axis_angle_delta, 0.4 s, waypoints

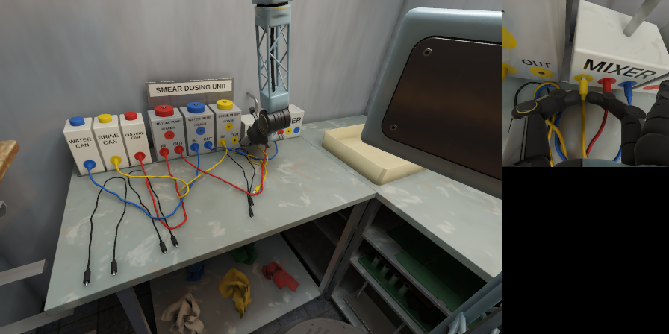R 766 -258 848, 65 -34 -68, -27 -94 21, 8, tips 0 -20 160, 30 125 157, 0 12 163, -30 126 156. Camera 119 391 1332, 59 -58 -56, -67 -74 7

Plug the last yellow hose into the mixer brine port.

position: -0.5 0.3 -0.3; rotation: -0.41 -0.89 0.18 20.0; gripper: 1.6; thumb: 0.0 -0.1 -0.1; index: 0.0 0.1 0.0; middle: 0.0 0.6 -0.2; ring: 0.0 -0.1 0.1
